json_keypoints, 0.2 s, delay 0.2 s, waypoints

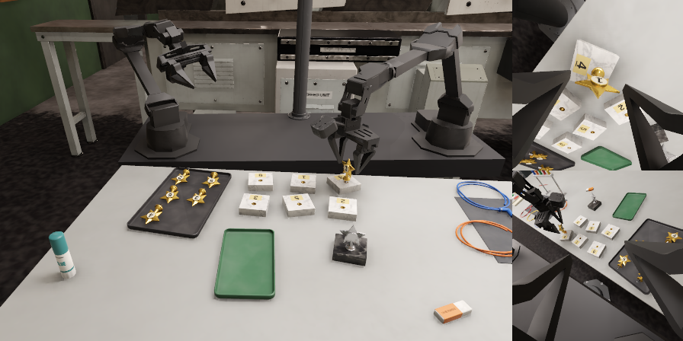R 248 -312 255, 62 56 -55, 63 -77 -8, 66. L 366 59 72, 1 0 -100, 89 45 1, 66. Camera 1206 -180 526, -87 0 -49, 1 100 0
{"right": {"points": [173.3, -379.5, 321.0, 220.6, -279.1, 258.3, 274.5, -345.7, 251.2]}, "left": {"points": [365.0, 59.5, 191.7, 404.7, 78.1, 72.1, 328.1, 39.8, 71.4]}}

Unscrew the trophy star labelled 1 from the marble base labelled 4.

{"right": {"points": [173.6, -379.1, 321.6, 220.7, -278.8, 258.4, 274.7, -345.4, 251.5]}, "left": {"points": [365.2, 59.0, 191.6, 392.7, 71.7, 71.9, 340.4, 45.1, 71.4]}}
